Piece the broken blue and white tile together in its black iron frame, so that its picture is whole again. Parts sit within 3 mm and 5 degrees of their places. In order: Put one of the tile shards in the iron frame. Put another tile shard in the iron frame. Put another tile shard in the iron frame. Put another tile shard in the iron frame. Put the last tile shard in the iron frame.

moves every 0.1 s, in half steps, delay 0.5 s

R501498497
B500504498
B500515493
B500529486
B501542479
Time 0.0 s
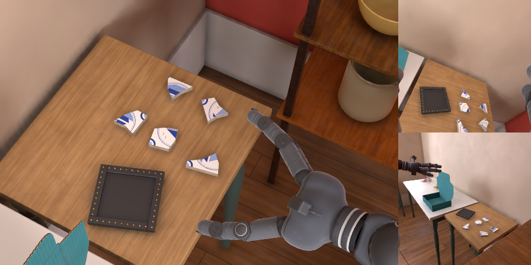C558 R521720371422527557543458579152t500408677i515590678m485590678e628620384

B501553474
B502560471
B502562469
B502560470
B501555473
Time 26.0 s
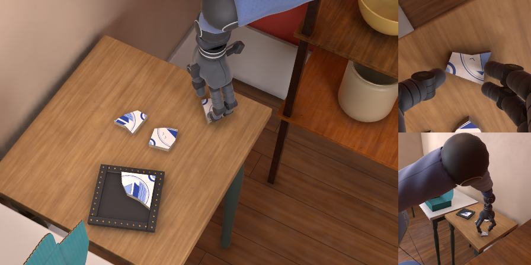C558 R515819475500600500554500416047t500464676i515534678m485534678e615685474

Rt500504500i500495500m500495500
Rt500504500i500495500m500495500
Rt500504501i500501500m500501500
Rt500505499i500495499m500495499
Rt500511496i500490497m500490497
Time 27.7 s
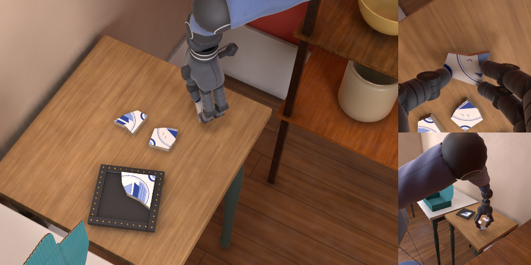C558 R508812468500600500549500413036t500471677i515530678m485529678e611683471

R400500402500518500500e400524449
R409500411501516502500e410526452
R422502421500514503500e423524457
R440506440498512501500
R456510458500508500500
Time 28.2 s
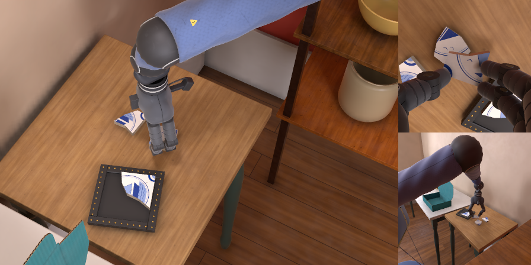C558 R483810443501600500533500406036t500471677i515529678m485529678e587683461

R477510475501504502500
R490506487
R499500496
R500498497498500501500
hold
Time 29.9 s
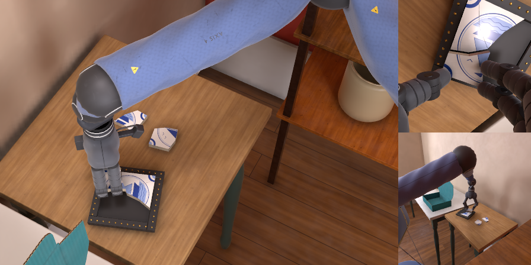C558 R460813421500600500519500402036t500471677i515529678m485529678e561690447

R503506498
R502508499
R502510499
R500508497
hold
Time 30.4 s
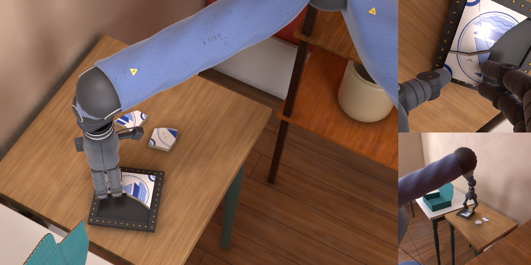C558 R460815421500600500518500402036t500471677i515529678m485529678e561692448

R499500498
hold
hold
Rt500511496i500489497m500490497
Rt500502499i500497499m500497499
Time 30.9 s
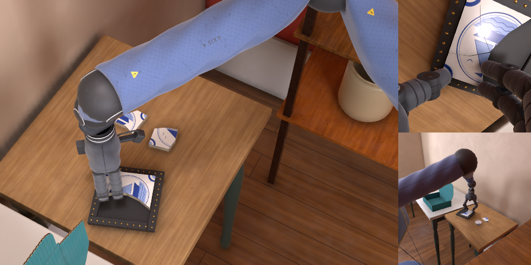C558 R460817421500600500518500402036t500471676i515530679m485529679e561693448

Rt500496500i500502499m500503499
Rt500495500i500503499
Ri500503500m500504500
R500496497m500502500
R500494497
R500492497
R500490497
R503486500500498500500
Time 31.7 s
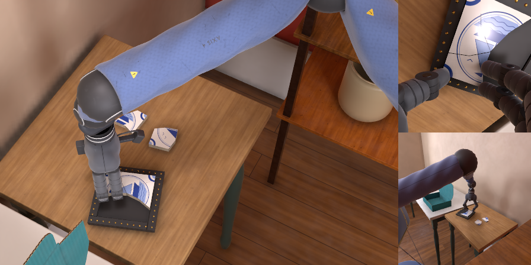C558 R460817421500600500518500402040t500468676i515531678m485530678e560694448

R510478510500488500500t500504499i500497499m500497499
R523472525500474500500t500502500i500498500m500498500
R548472554500450500500t500504499i500496499m500497499e549460516
R571476579500426500500t500499501i500500501m500501501e569450523
R585484594500414500500t500504500i500497500m500497500e579450526
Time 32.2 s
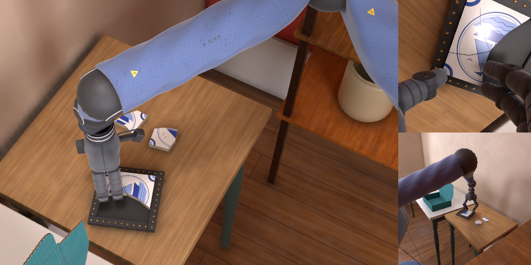C558 R460816421500600500518500402044t500466676i515533678m485532678e561693448

R585494594500412500500t500499501i500501501m500501501e576458526
R578506589500416500500i500501500e567468523
R569514576501426502500
R548526552503448500500
R526534528502470499500
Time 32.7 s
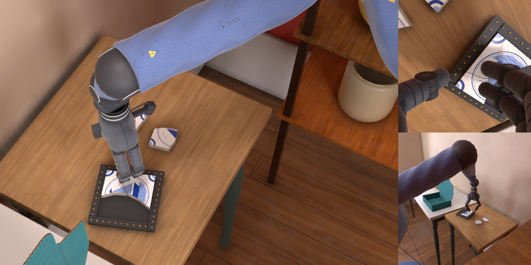C558 R469811432500600500551500414039t500469676i515530678m485530677e571684451

R510532510
R501520502
R500508497
hold
hold
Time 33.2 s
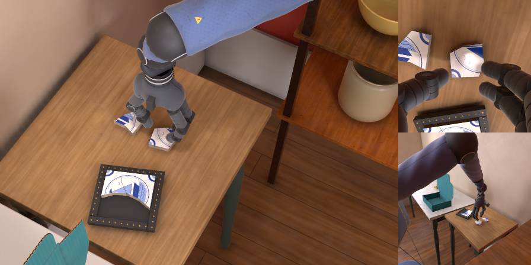C558 R489814454499600500595500468040t500468677i515531678m485531678e588677458

hold
hold
hold
hold
R498496497
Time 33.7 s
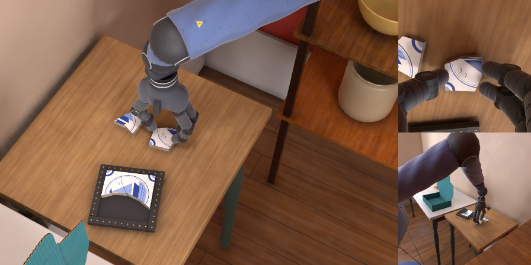C558 R490819455500600500595500470040t500468677i515531678m485531678e587679459

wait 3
R500506497
R499512496t500501500m500499500
R499516496500502500500t500504499i500497499m500497499
R498512497t500503500i500496500m500496500
R499508498t500505500i500495500m500495500
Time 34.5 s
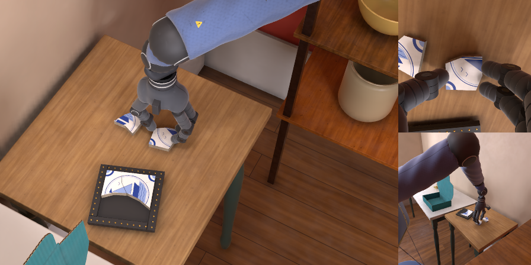C558 R489819455500600500595500470040t500468677i515531678m485531678e587678459

Rt500504500i500496500m500496500
Rt500505500i500495500m500500499
Rt500505500i500495500m500501500
Rt500501500i500499500m500499500
Rt500506498i500494498m500494499
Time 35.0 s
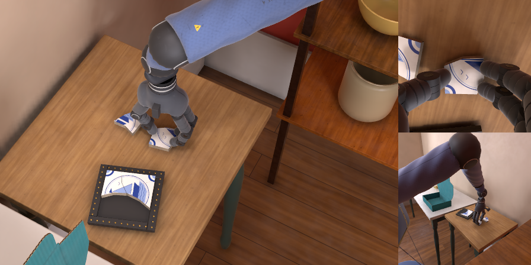C558 R489822455500600500595500469034t500471676i515528678m485528678e586681459

Rt500512495i500489496m500488497
R500500497t500517493i500485495m500485495
R500494497
R499482496
R491464482501498502500
R480450463500496500500e489474476
R462450431500494500500e466474461
R447460405502492499500e448482454
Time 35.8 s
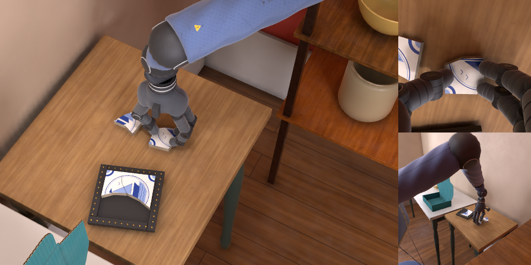C558 R489822455500600500595500469030t500475676i515527678m485527678e586681459

R438476386502490499500e435494449
R434486384500488500500e429502448
R434494384500488500500e428506446
R439500391500490500500e429512448
R449508408498492501500e439516458
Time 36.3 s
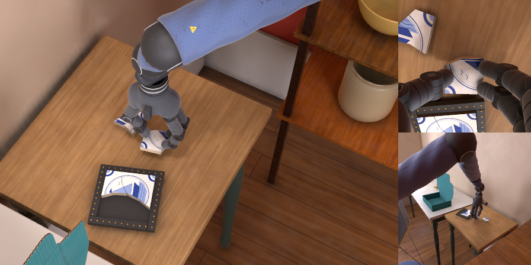C558 R482811442500600500596500473030t500475676i515527678m485527678e581674452

R462512431498494501500
R480510460
R491506482500498500500
hold
hold
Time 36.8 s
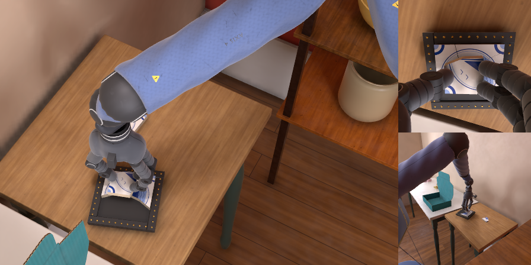C558 R467810416500600501598500482030t500475676i515527678m485527678e566674440

R502498499498500501500
hold
hold
R499502498
R497506500499500498500
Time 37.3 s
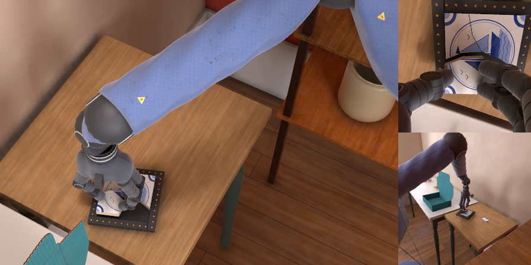C558 R463813409500600501599500484030t500475676i515527678m485527678e559676434

R498508501
R500508500
R503506500
R503506500
R503508500
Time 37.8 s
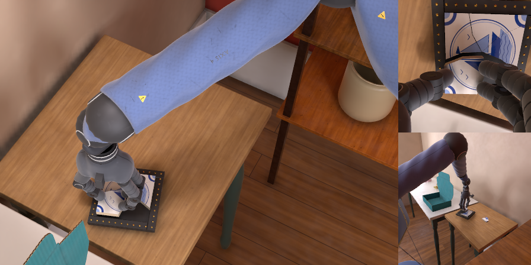C558 R463813409500600500599500484030t500475676i515527678m485527678e560677435

R502512499
hold
hold
hold
R499498498
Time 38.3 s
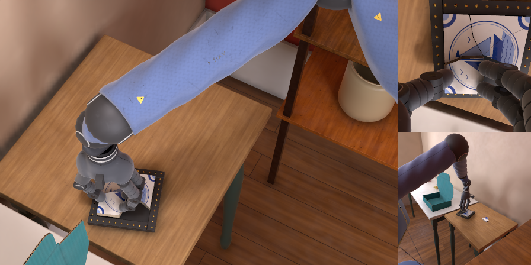C558 R463816409501600499599499484030t500475676i515527678m485527678e559679436

R499498498t500517494i500486496
Rt500512496i500490497m500489497
R500496497t500502499i500497499m500497499
Rt500495500i500502500m500502500
Rt500494500i500503500m500503500
Rt500494500
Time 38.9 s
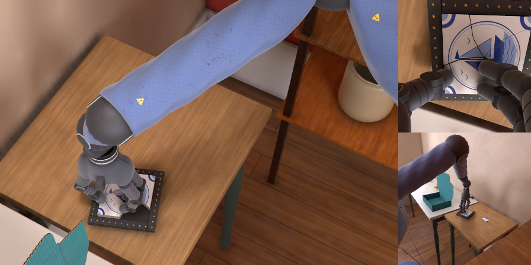C558 R463817409501600499599499484030t500475676i515527678m485527678e558680436

Rt500497500
hold
hold
R502496499
R500494497
R500488497
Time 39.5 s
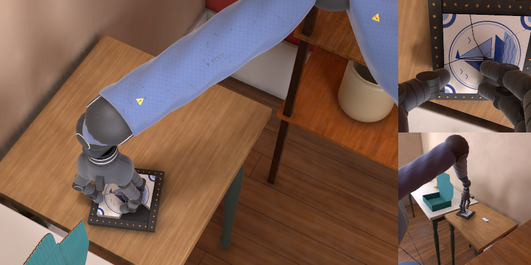C558 R463817409501600499599499484038t500469676i515529678m485530678e558680436

R500484500t500496500i500505500m500504500
R501478512500498500500t500492500i500508500m500508500
R503472530500494500500
R507472567500486500500t500496500
R509476600500480500500
R510484624501476502500e530490520
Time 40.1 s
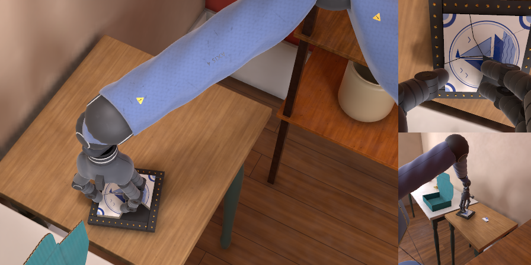C558 R463816409501600499599499484040t500468676i515530678m485530678e559679436

R513492635501474502500e526494518
R512496638501472502500e521504522
R513500635501474502500e519526539
R510512617501478502500e514550552
R509524593503482500500e507558550
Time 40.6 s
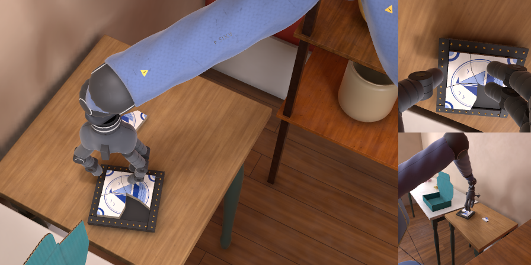C558 R464810426501600499600499496055t500461676i515538678m485538678e564676438

R506532558503488500500e498548534
R503532528503494500500e495542526
R500524507e494538522
R500516500e495534516
Re496520508
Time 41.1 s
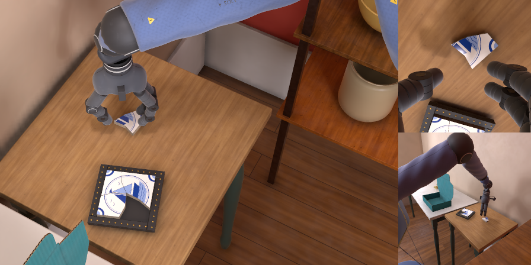C558 R467812460500600499598500518055t500461676i515538678m485538678e571679447

hold
R499498496
hold
hold
hold
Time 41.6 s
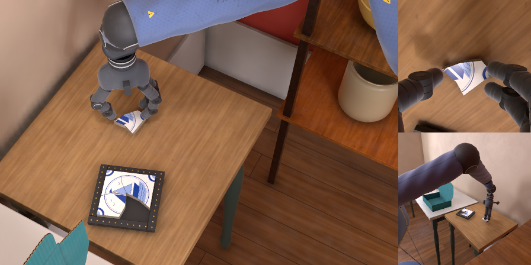C558 R468818467500600500597500523055t500461676i515538678m485538678e571688454

R500504497500502500500
R500510497500504500500m500499500
R500514497t500504499i500497499m500497499
R499512498t500503500i500496500m500496500
R499508498t500504500i500495500m500495500
Rt500504500i500496500m500496500
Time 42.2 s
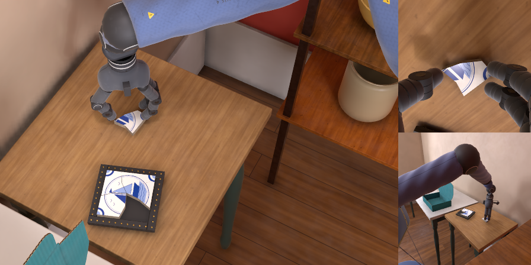C558 R468819467500600500597500522055t500461676i515538678m485538678e571689454

Rt500504500i500500501m500501500
Rt500504500i500501500m500501500
Rt500504501
Rt500504501
Rt500505500
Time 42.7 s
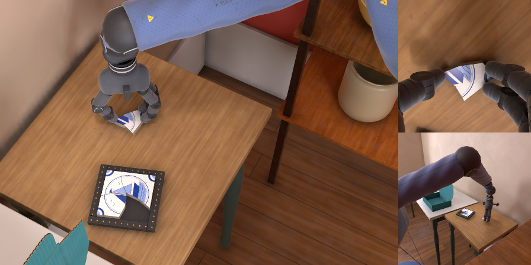C558 R468822467500600500598500521049t500464676i515535678m485535678e571691455

Rt500506500
Rt500502499i500499500m500499500
Rt500508498i500493499m500493499
Rt500514495i500487497m500487497
R500500497t500519493i500484496m500484496
R500492497
R501482494500502500500
R502464483500508500500
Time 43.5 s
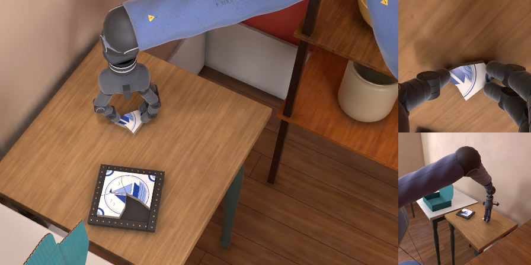C558 R468822467500600500598500521044t500470677i515536678m485537678e571691456

R504450465502518499500
R508448434502534499500
R511460404499550498500
R514474385499562498500
R514486375499566498500e495510504
R515494369499568498500e487514500
R517498368499570498500e482520499
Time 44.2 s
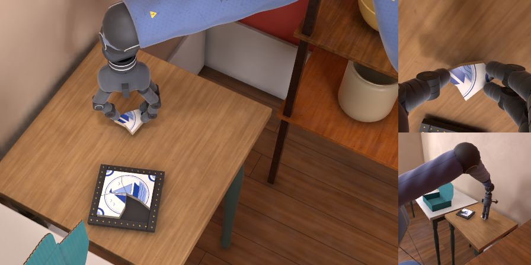C558 R468814462500600501599500511044t500470677i515536678m485537678e573688455

R514502375499566498500e476526498
R514504388499560498500e472526496
R511510410499548498500e473528497
R507512435499536498500e479524498
R504510462499520498500
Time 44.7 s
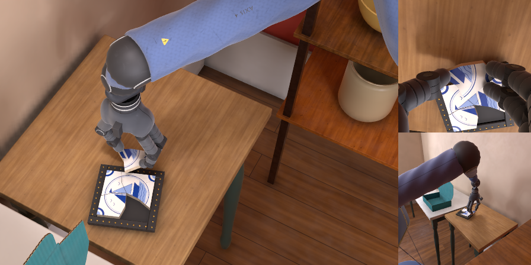C558 R472809431499600501590501456044t500470677i515536678m485537678e574687456

R501506482499508498500
R501502492497502500500
hold
hold
hold
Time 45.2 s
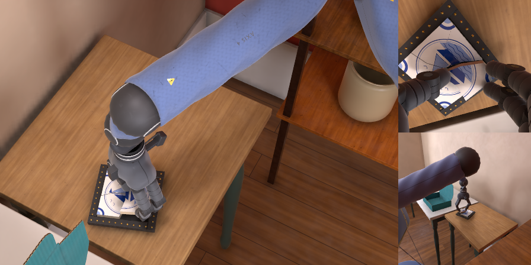C558 R475812408500600501562501421044t500470677i515536678m485537678e569692454

R498502501501502502500
R498508504501504502500
R500510503
R500508500
R498506501
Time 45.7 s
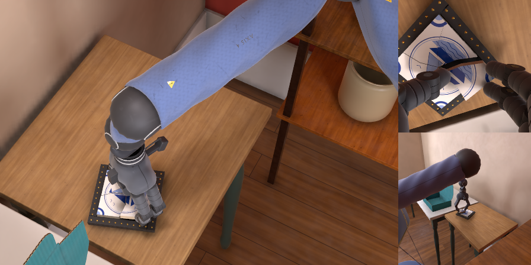C558 R476812407500600500560500420044t500470677i515536678m485537678e568693455

R497506502
R498508501
R500508497
R500504497
R500500497501500502500
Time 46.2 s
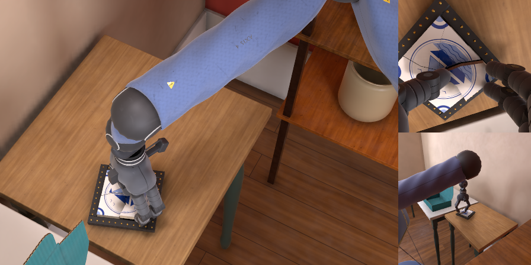C558 R475815408499600500559500419044t500470677i515536678m485537678e568695456

hold
hold
Rt500518494
Rt500512496i500488497m500488497
Rt500501499i500495499m500494499
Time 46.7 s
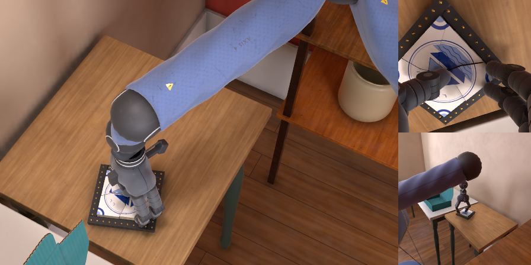C558 R475817408499600500559500419044t500470677i515536678m485537678e568696456

Rt500494500i500499500m500499500
Rt500493500i500501500
R499496498t500493500m500501500
Rt500497500
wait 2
R500496497
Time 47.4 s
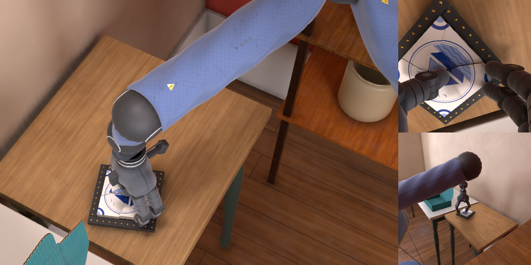C558 R475817408499600500559501419045t500468677i515535678m485535678e568696456

R500494497
R500490497
R499484498t500496500i500504500m500504500
R498472501501500502500t500488500i500513500m500513500
R499460506503500508500t500482500i500519500m500519500
R500442510504500515500i500515500
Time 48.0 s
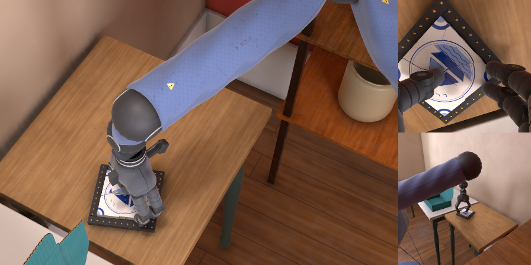C558 R475816408499600500559501419052t500462677i515536678m485536678e568696456

R500430517507500522500e559462519
R500424527510500530500t500497500e573460525
R499426533512500536500e585470534
R499436538514500542500e591484542
R497448540513500545500e591496545
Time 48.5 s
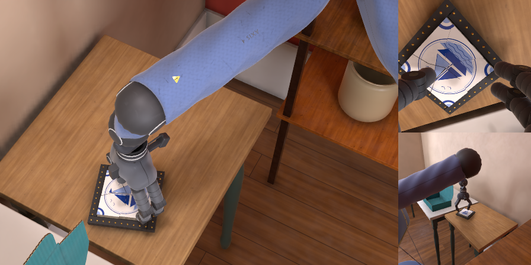C558 R475810409495600502559504419080t500448677i515550678m485550679e570693456

R496458535511500542500
R499466528509500533500
R497476517507500522500
R497484510505500514500
R500492503503500508500
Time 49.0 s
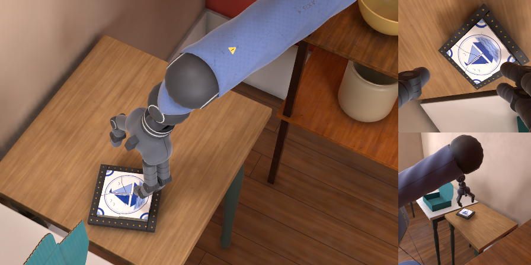C558 R474792418464593511553530421089t500443677i515555678m485555678e590684463

R500496500
hold
hold
hold
hold
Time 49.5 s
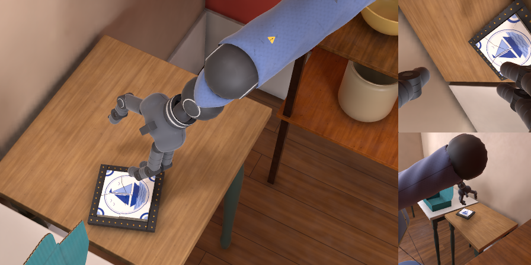C558 R473785425445582517545546423090t500443677i515555678m485555678e604685470

hold
hold
hold
hold
hold
